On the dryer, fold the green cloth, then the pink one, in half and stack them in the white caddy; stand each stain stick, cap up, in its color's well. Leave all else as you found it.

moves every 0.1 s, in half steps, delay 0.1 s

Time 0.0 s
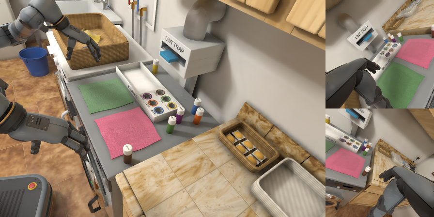C543 R451615323501600500598500518096t517487622i529606624m506607625r482607621e386593241 L432619441500600500402500481096t517513622i529394623m506393625r482393621e342620475

hold
R500494500 L500494500
R500482500e500482500 L500482500e500482500
R500466500e500464500 L500466500e500466500
R498452501e500456500 L498452501e500454500
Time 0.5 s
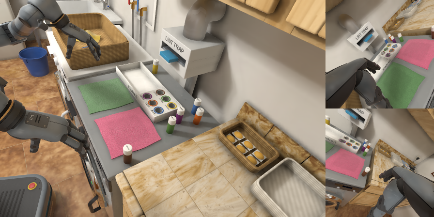C543 R451611323500600500598500518096t517487622i529606624m506607625r482607621e386589241 L432615441500600500402500481096t517513622i529394623m506393625r482393621e342616475

R497448499e501458502 L497448499e504454500
R500458500e501464502 L500458500e502462499
R502464499e500464500 L500464500e500464500
R500466500e500464500 L500466500e500464500
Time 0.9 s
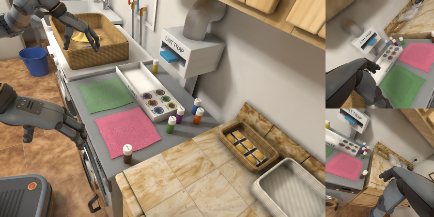C543 R451601323501600500598500518096t517487622i529606624m506607625r482607621e386580241 L432605441500600500402500481096t517513622i529394623m506393625r482393621e342607475

R500466500e499464498 L500466500e500466500
R500470500e499464498 L500470500e497466499
R500480500e498470496 L500480500e494472501
hold
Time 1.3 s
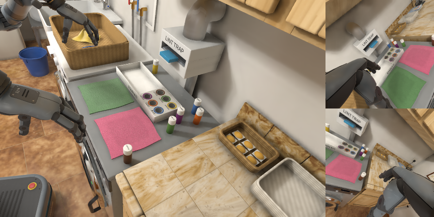C543 R451595323501600500598499518096t517487622i529606623m506607625r482607621e386573241 L432599441500600500402500481096t517513622i529394623m506393625r482393621e342600475

hold
R500500500
hold
hold
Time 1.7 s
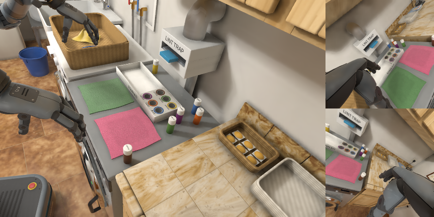C543 R451595323500600499598500518096t517487622i529606623m506607625r482607621e386573241 L432599441500600500402500481096t517513622i529394623m506393625r482393621e341600475

B504500498
B517500494
B533500487
B544499481
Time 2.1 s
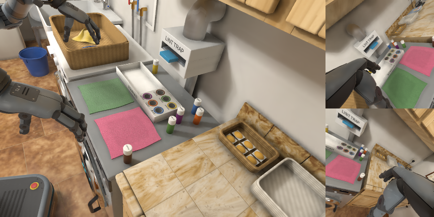C543 R456594322502600500599499516096t517487622i529606623m506607625r482607621e391573241 L438598440501600500402501482096t517513622i529394623m506393625r482393621e350600476

B548499479
B545499482
B534500489
B516500495
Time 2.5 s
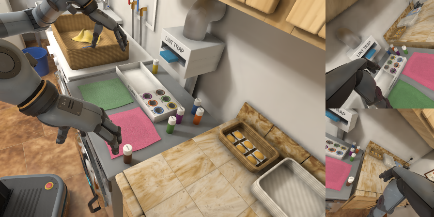C543 R476596317500600500599500511096t517487622i529606623m506607625r482607621e404573240 L465599436499600500401500488096t517513622i529394623m506393625r482393621e375600477

B506500506
B507500520
L494496501 B514500538
R509504504 B521501553
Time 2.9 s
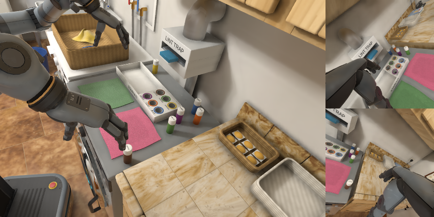C543 R478594324501600500599499516096t517487622i529606623m506607625r482607621e413573244 L461598443501600501402501483096t517513622i529394623m506393625r482393621e373600479

R514508509 L513508507 B526501563
L504504507 B530502568
B531502570
R496496500 B529502568
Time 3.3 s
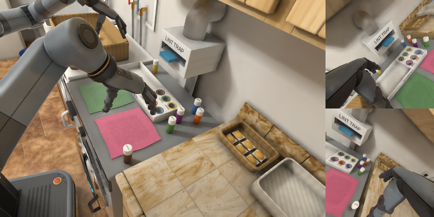C543 R495595357500600500594500535096t517487622i529606623m506607625r482607621e445573264 L454599469500600500407500463096t517513622i529394623m506393625r482393621e359600486

B526502561
B522501551
B517501537
R497498495 L498498496 B510500522
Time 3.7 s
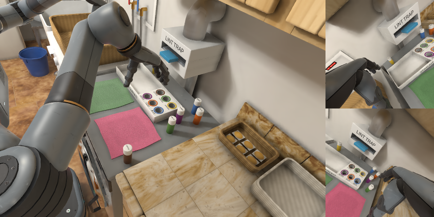C543 R502595384500600499587500550096t517487622i529606623m506607625r482607621e468573284 L444599489500600500414500449096t517513622i529394623m506393625r482393621e347600490

hold
R495496491 L498496492
hold
hold
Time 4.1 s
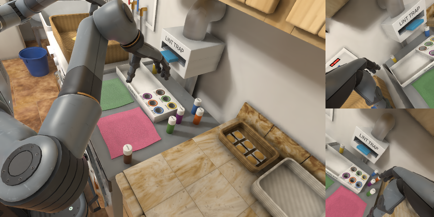C543 R501595385501600500586499551096t517487622i529606623m506607625r482607621e469573285 L443598489500600500415500448096t517513622i529394623m506393625r482393621e346600490

hold
hold
R500500500
L499498498
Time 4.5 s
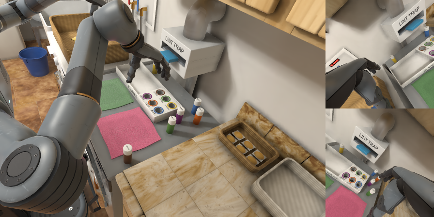C543 R502595385501600500586500551096t517487622i529606623m506607625r482607621e469573285 L443599489500600500414500448096t517513622i529394623m506393625r482393621e346600490

hold
hold
R489518513t500504501i500496501m500496500r500496500 L501514493t500496501i500504501m500504500r500505500
R474536527t500509502i499491501m500490500r501490500 L498532483t500491502i499509501m500510500r501510500
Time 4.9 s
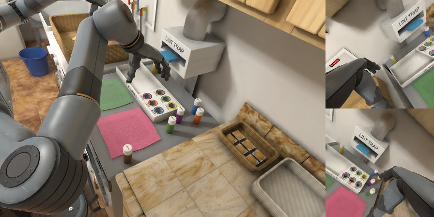C543 R501596386501600500586500551096t517488622i529605624m506606625r482606621e469573285 L443600488500600500415500448096t517512622i529395624m506394625r482394621e346601490

R460556541503500501500t500510501i499489501m500488500r501488500 L497552472497502499500t500490501i499511501m500512500r501512500
R451570550t500512501i499488500m500488500r501489500 L499566462t500488501i499512500m500512500r501512500
R446576553503502501500t500512500i499488500m500488500r501488500 L499574458496500497500t500488500i499512500m500512500r501512500
R447576554503502501500t500511500i499488500m500488500r501488500 L499576458t500489500i499512500m500512500r501512500
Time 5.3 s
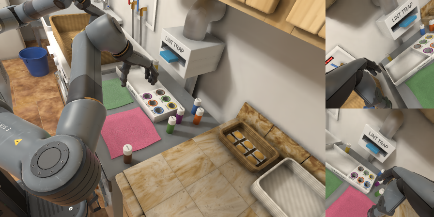C543 R491610396500600501586499550072t517502624i527590625m506591625r483591621e475581293 L443613481501600499414500449072t517498624i527410625m506409625r484410621e342607488

R447576554504500503500t500511500i499489500m500488500r501488500 L499576458497502499500t500489500i499511500m500512500r501511500
R445580555504500503500t500504500i500495500m500495500r500495500 L498578456497502499500t500496500i500505500m500505500r500505500
R445578555t500503500i500497500m500496500r500496500 L498578456496502497500t500497500i500503500m500504500r500504500
R445578555503500501500t500503500m500498500e514550562 L498576456t500497500m500502500
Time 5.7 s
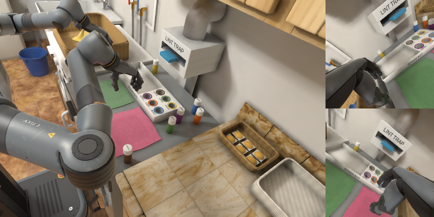C543 R479627408499600503587499550053t517511624i527580625m506581625r484581621e479592305 L443630472502600497414500450053t517489624i527420625m506419625r484419621e338614485

R445578555504502500500e509548565 L499576458
R445578555i500498500e504552565 L499576458499500498500i500503500
R448578552503500501500t500510499i499493499m500496499e497552564 L498574461496502497500t500490499i499507499m500504499
R451576548504500503500t500502500i500498500m500499500e494546557 L498570465t500498500i500502500m500501500
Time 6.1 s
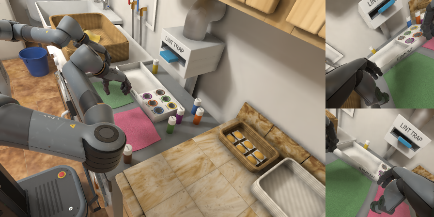C543 R468644420499600505587499549046t517515624i526577625m506579624r485579621e480603320 L442646463504600496413501450046t517485624i526423625m506421624r485421621e335621481

R464564534t500499500i500502500e492538540 L499556476t500501500i500498500m500499500
R481548519m500502500 L501540488
R494528505i500502500 L500520496m500499500
R498510501m500501500 L499506498
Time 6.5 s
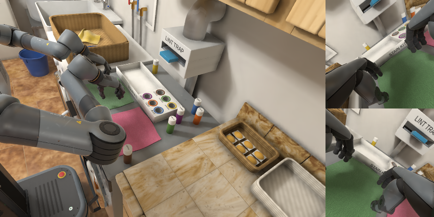C543 R462655425498600506587499549048t517515624i526579625m506579624r485579621e479609326 L442656460504600495413501451048t517485624i526422625m506421624r485421621e334625479

hold
hold
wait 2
R502498499
hold
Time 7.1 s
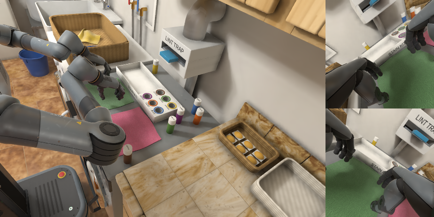C543 R462655425498600506587499549048t517514624i526579625m506579624r485579621e479609326 L442655459504600495413501451048t517486624i526421625m506421624r485421621e334625479

hold
hold
R502508499 L500508500
R501522497 L501522497499500498500
R501530497 L501530497
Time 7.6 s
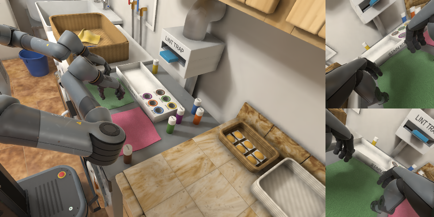C543 R463657425498600506587499549048t517514624i526579625m506579624r485579621e478610325 L442657460504600495413501451048t517486624i526421625m506421624r485421621e333625478

R501528497 L499530498500498500500
R501524497 L500526500
R499520498 L500520500
R500516500 L501514497
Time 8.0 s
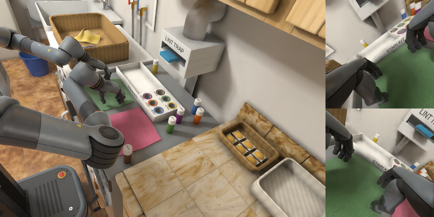C543 R463662424498600506587499549048t517514624i526579625m506579624r485579621e477612325 L442663459504600495413501450048t517486624i526421625m506421624r485421621e333628477

R500510500 L501510497
R500508500 L500508500
R498506501 L500506500
R498506501 L500506500
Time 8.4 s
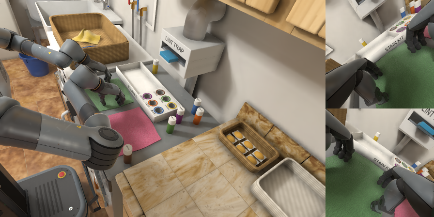C543 R463664424498600506587498549048t517514624i526579625m506579624r485579621e477613325 L443665459505600495413501450048t517486624i526421625m506421624r485421621e333628476

R500506500 L500506500
R500506500 Lt500499500
L500506500
Lt499499500
hold
Rm500499501 Lm500500501
Rt500505500i500495500m500495500r500495500 Lt500495500i500505500m500505500r500505500
hold
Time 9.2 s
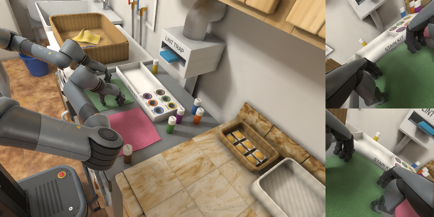C543 R463665424498600507587498549047t517515624i526578625m506579625r485578621e477613325 L443665459505600495413501450047t517485624i526422625m506422625r485422621e333628476

Ri500495500m500495500r500495500 Lt500495500i500505500m500505500r500505500
Rt500505500i500495500m500495500r500495500 L500508500t500495500i500505500m500505500r500505500
Ri500495500r500495500 Li500505500r500505500
Rt500505500i500495500m500496500r500495500 Lt500495500i500505500m500505500r500505500
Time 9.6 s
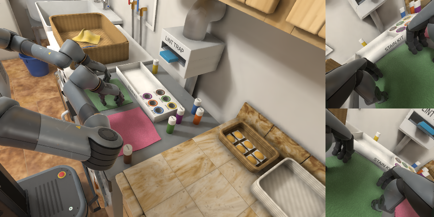C543 R463665424498600507587498549036t517519624i526571625m506573624r485572621e477613325 L443665459505600495413501450038t516482624i526429625m506428624r485429621e333628476

R503508501t500505500i500495500m500496501r500495500 L499506503t501495500i500505500m500504500r500505500
Rt500505500i500495500m500496501r500495500 Lt501494500i500505500m500504501r500505500
Rt500506500i500495500m500496501r500494500 Lt500494500i500505500m500504501r500505500
R500506500t500506500i500495500m500495500r500494500 L501508502t500494500i499505500m500504500r500505500
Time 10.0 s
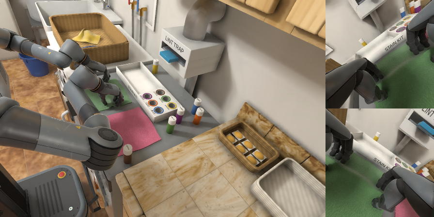C543 R463665425498600507587498549028t517523624i525566625m506568625r486566621e477613325 L443665459505600495413501450028t517478624i525434625m506433625r486435621e333628476

Rt500506500i499495500m500495500r501494500 Lt500493500i499506500m500505500r500505500
Rt500506500i499494500m500495500r501494500 Lt500493500i499506500m500505500r500505500
Rt500507499i499494499m500495500r501494500 Lt500493499i499506499m500505500r500505500
Rt500507499i499494499m500495500r501494500 L501506502t500492499i499506499m500505500r500505500
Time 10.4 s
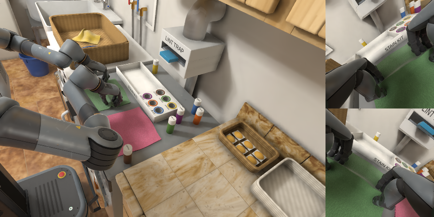C543 R463665424498600507587498549016t517528624i525560625m506561624r486558621e477613325 L443665459505600495413501450016t517473624i525441625m506439624r486441621e333628476

Rt500507499i499494499m500495500r501494500 Lt500493499i499506500m500505500r500506500
R502508499i500496500m500496500r501494499 Lm500505500r501506500
Rt500506500i500496501m500496501r501494499 L498506501t500495500i500505500m500505500r501506500
Rt500501499i500496500m500496500r500494500 L498508501t500494500i499506499m500505500r501506500
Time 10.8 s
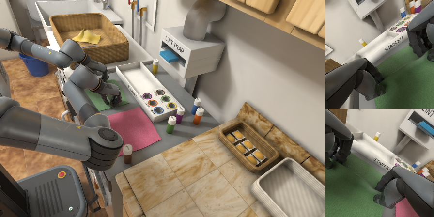C543 R463665425498600507587498549008t517531624i524555625m506556624r487552621e477613325 L443665459505600495413502450007t516468624i524445625m506445624r487448621e333628476

Rt500501499i499494499m500495500 Lt500494500i499507499m500505500r500505500
R502508499i499494499m500495500 Lt500498499i500502499m500505500
Rt500502500m500495500 Lm500506500
R500506500m500495500 L498508501t501486496i499507497m500503498
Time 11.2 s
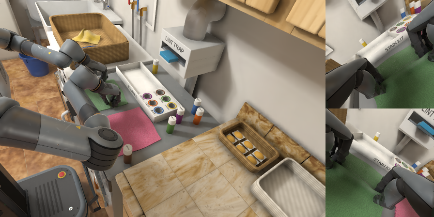C543 R463665425498600507587498549005t517529624i524551625m506551625r487547621e477613325 L443665459505600495413502450004t516469624i524447625m506449625r487452622e333628476

Rt501511498i500495498m500498499 Lt503472490i499516494m500505496
Rt503527491i499486494m500494496 Lt506459482i498524490m500509494
Rt505540482i498479489m500490494 Lt506457479i498525488m500511494
Rt506541480i498476488m500488494
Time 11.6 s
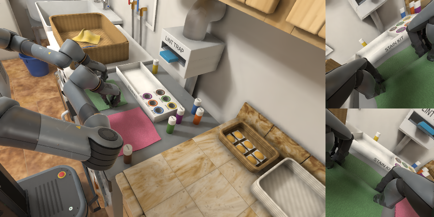C543 R463665425498600507587498549002t517532624i524550625m506551624r487547621e477613325 L443664459505600495413502450001t516466624i524449625m506448625r487452622e333628476

Lt507457478i498525488m500513493r500501499
hold
Rt506541479i498476487m500487493
Li498525487
Lt507457477
R503494501 L501496502m500514493
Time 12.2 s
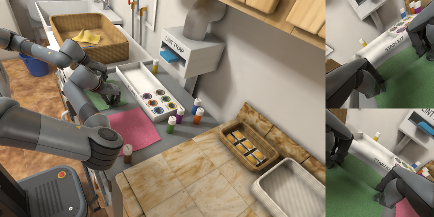C543 R463665425498600507587498549001t517533624i524550625m506551625r487547621e477613325 L443664459505600495413502450001t516466624i524449625m506448625r487452621e333628476

R506470503501500502500 L505472504498500501500
R510442506 L511442508
R513418507503500501500 L514418509499502498500
R515406508e514456506 L514408506
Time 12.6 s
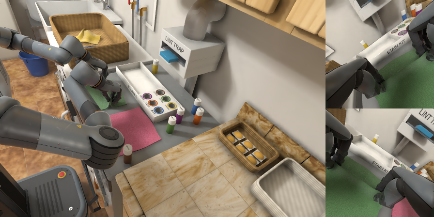C543 R464656426497600507587499549001t517533624i524550625m506551625r487547621e478610325 L444656460505600494413501450001t516466624i524449625m506448626r487452621e336626479

R516404510e514450511 L515404508
R523410518502500499500 L524410517
R536424531 L535426529499500498500
R552448548502498499500m500486493 L550448544498498496500
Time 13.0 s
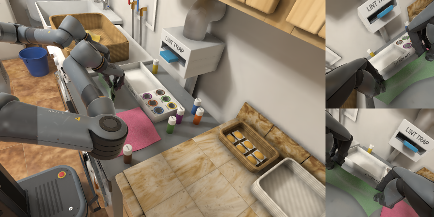C543 R469636429497600509587498549001t517533624i524550625m506551625r487547621e481600328 L449636463506600493413502451001t516466624i524449625m506448626r487452621e345620483

R563478562504496498500 L562476560500496496500
R572498569504496495500e499488537 L570498565503496496500
R574502570 L571504567503498496500
R566502563503498496500 L562502560503498496500
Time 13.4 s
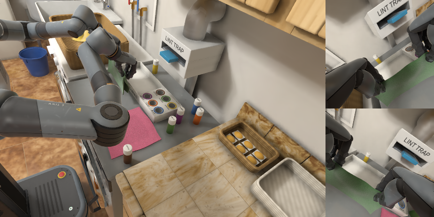C543 R483631442499599510586496551001t517533624i524549625m506550625r487547621e480597337 L462632476508599494414504449001t516466624i524448625m506448626r487452621e356618484

R551502550503496496500 L547502548503498496500
R533502530503498496500 L532502531503498496500m500514492
R515502512
hold
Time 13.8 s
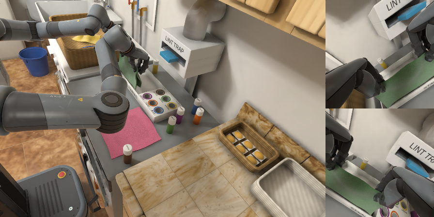C543 R492632452500599511585494552001t517533624i524549625m506550625r487547621e479597342 L471632485509599495415505448001t516466624i524448625m506448626r487452621e361618484

L499500498501500497500
R497500499502500499500
hold
R500500500
